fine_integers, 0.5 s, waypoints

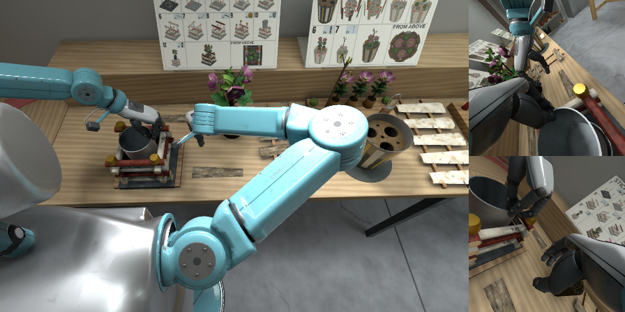R 439 -190 154, 0 1 -100, 94 35 0, 36, tips 16 21 124, 24 72 125, 6 72 125. L 437 -48 173, -3 5 -100, -17 98 6, 0, tips 16 -40 124, 21 -51 126, 5 -51 125. Base. Camera -13 -296 787, 51 -1 -86, -3 -100 -1
43881,-19035,15400,-17845,-25808,-58,3617,1563,2070,12436,2376,7194,12525,611,7180,12496,43678,-4846,17315,2713,-31000,-829,0,1579,-4026,12366,2129,-5075,12579,497,-5114,12465,0,0,0

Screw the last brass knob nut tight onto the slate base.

43878,-19006,15378,-17844,-25806,-59,3578,1608,2110,12419,2300,7224,12525,623,7162,12451,43599,-4871,15836,2718,-31020,-840,0,2306,-8029,9866,1817,-2451,11171,500,-3838,11698,2,2,1
